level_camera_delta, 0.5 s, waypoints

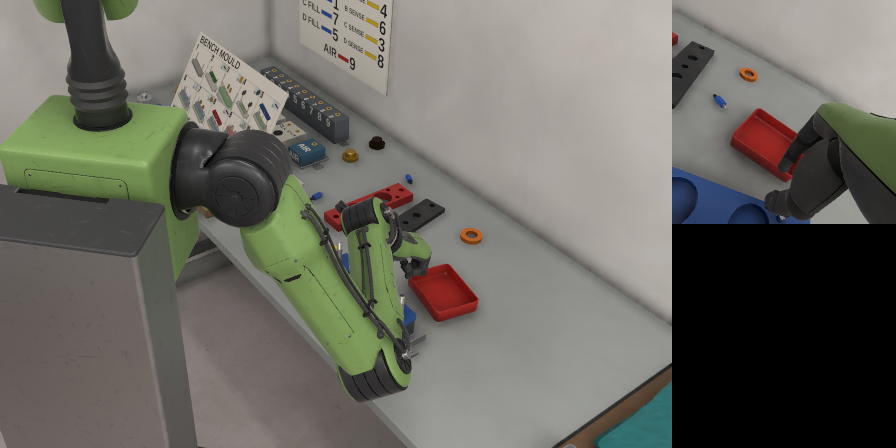R 146 970 1126, -3 100 9, 88 -1 48, 13, tips 15 25 125, 16 64 125, 7 42 70, -10 39 66. Base. Camera 1085, 1 60 80, 100 -2 0

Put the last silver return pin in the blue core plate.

R503504551492480496496t500503499i500500500m500500503r500501500 B500500500
